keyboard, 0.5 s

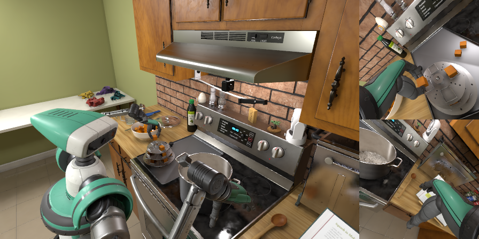R 123 500 428, 0 100 0, 82 0 57, 96, tips 15 -12 123, 21 106 124, 4 106 125, -13 107 122, -28 104 102. L -176 631 1125, 1 100 0, -82 1 -58, 22, tips 14 -28 124, 24 -64 126, 6 -65 125, -10 -43 56, -22 -42 51. Base. Camera 784, -1 42 91, 100 3 0

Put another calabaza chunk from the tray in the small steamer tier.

L> a3 f12 w1 x15
